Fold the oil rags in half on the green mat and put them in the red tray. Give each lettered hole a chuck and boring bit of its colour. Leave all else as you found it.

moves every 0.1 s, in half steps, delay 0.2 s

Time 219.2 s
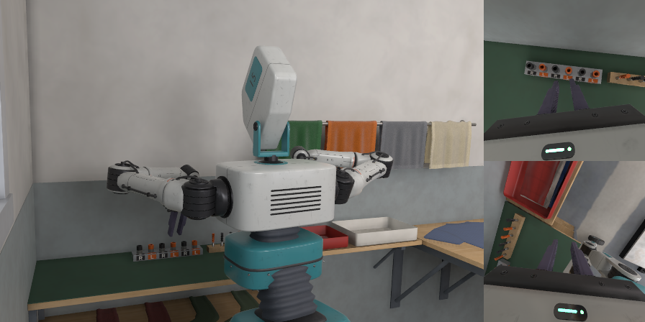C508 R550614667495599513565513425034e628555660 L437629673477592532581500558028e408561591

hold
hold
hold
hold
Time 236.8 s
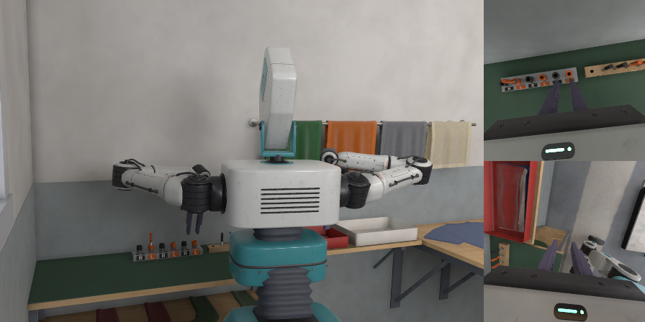C508 R578614657499599514542513410034e651556629 L455630684487593535594500535025e407562609

L563502524
L560502523
L554504521
L550504519
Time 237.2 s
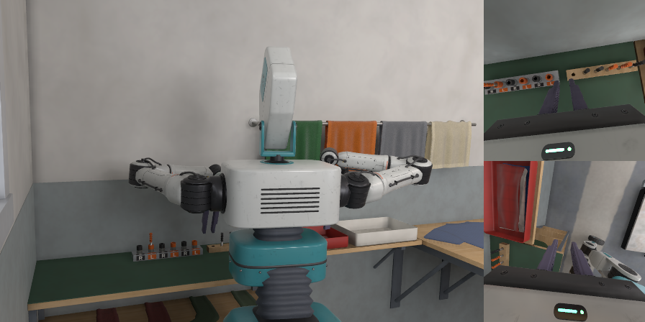C508 R578614657499599514542513410034e651555629 L470630690487593535594500535025e417562621

L542502518
L535502515
L525504512
L520504510
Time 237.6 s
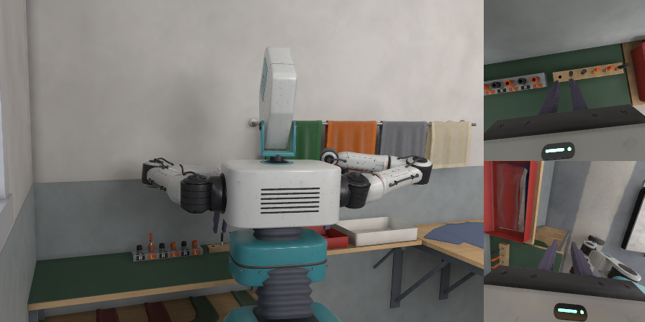C508 R578614657499599514542513410034e651555629 L480631694487593535594500535025e427562628

L514504508
L506506507
L498516512
L495526519
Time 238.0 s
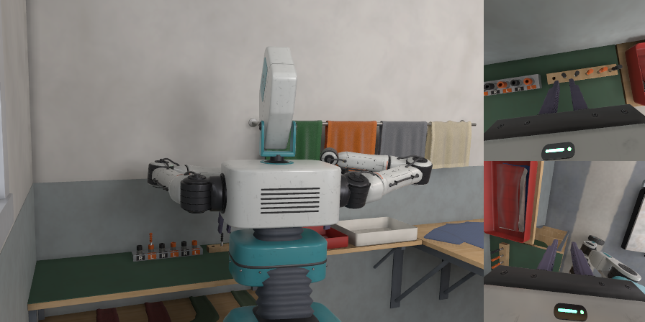C508 R578614657499599514542513410034e651555629 L484632696487593535594500535025e431563630

L493530523
L491528522
L492526521
L494522517
